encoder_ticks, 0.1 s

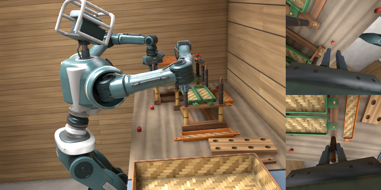R joints 103 37 -88 97 -79 98 -112, 467 -154 1026, 1 0 -100, -14 -99 0, 21. L joints 118 40 -108 99 111 -88 -35, 461 177 1029, 0 0 -100, -100 0 0, 18. Torso joints 354. Base. Camera -298 -1358 1478, 38 87 -31, 90 -43 -8
3218,2474,1045,3147,1150,3164,775,21,3395,2499,817,3170,3314,1051,1652,18,354,0,0,2048

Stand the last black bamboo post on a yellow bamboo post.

3210,2477,1042,3152,1143,3157,777,0,3395,2499,817,3170,3314,1051,1652,18,354,0,0,2048
